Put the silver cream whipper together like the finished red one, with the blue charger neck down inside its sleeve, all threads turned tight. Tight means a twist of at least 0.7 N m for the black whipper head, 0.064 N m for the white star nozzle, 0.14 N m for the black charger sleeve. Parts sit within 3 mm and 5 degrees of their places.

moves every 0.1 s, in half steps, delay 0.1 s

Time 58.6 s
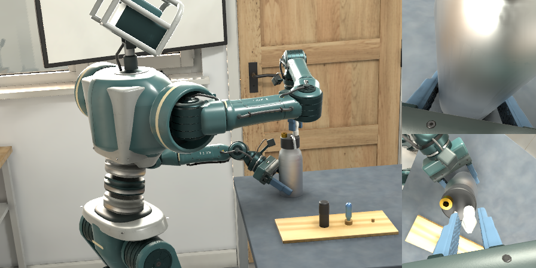C518 R566650721499600500558500581027e564608647 L566698720578549462456501410074e448673751

R500500500500390500500
R500500500500414500500
R500500500500458500500
hold
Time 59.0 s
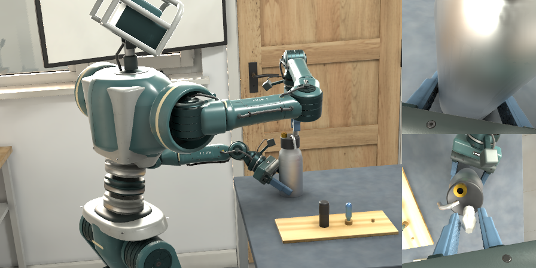C518 R566651722499600500486500599027e564608647 L566698720578549462456501410074e448673751

hold
R500500500500502500485
hold
hold
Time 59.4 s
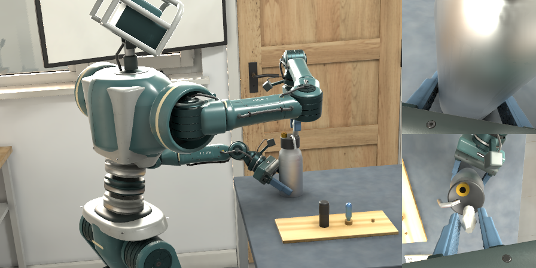C518 R566650722499600500481500598026e564608647 L566698720578549462456501410074e448673751

hold
hold
R500500500500500500493
R500500500500524500504
R500500500500568500500
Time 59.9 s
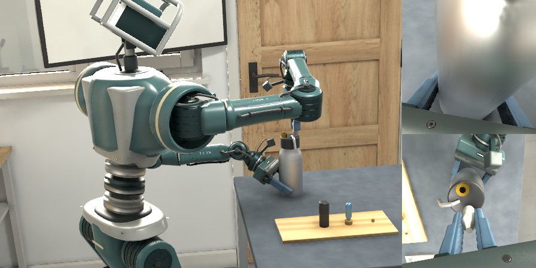C518 R566650722499600500484500599017e564608647 L566698720578549462456501410074e448673751

R500500500500600500500
R500500500500608500500
R500500500500610500500
R500500500500612500500
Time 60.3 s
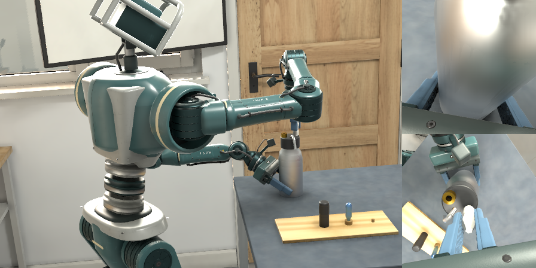C518 R566651721500600500553500585017e564608647 L566698720578549462456501410074e448673751

R500500500500610500500
R500500500500610500500
R500500500500610500500
R500500500500610500500
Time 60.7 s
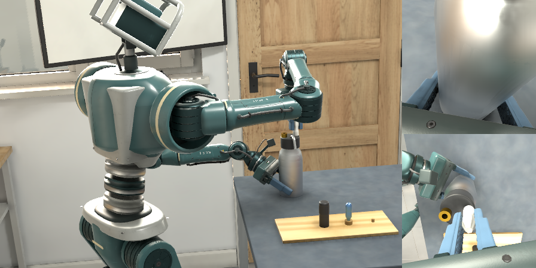C518 R566651721499600500598501518017e564609648 L566698720578549462456501410074e448673751

R500500500500610498500
R500500500500612498500e502498499
R500500500502612500500
R500500500500610500500
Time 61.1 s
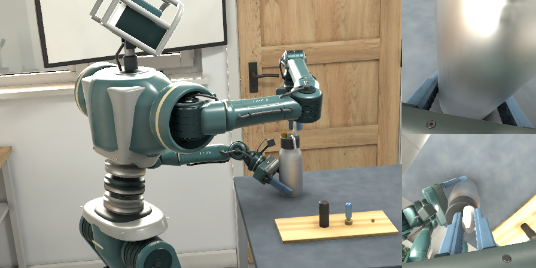C518 R566651721500600500579500439017e564609648 L566698720578549462456501410074e448673751

R500500500500610500500
R500500502500610498500
R500500500500610498500
R500500500502610500500
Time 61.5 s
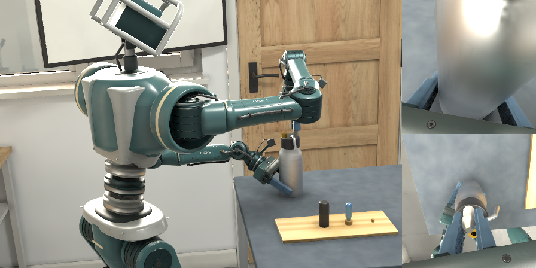C518 R566651722500600500509500400017e564609648 L566698720578549462456500410074e448673751

R500500500502612500500
R500500500500612500500
R500500502500610500500
R500500500502610499500
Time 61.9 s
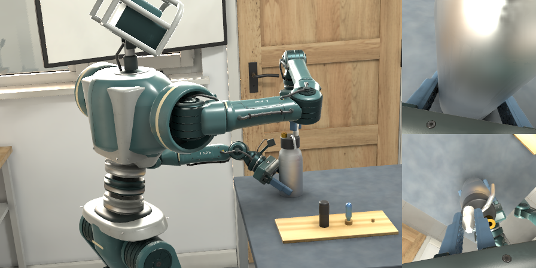C518 R566651721499600499432499427017e564610648 L566698720578549462456501410074e448673751

R500500500502586499500
R500500500502542500500
hold
hold
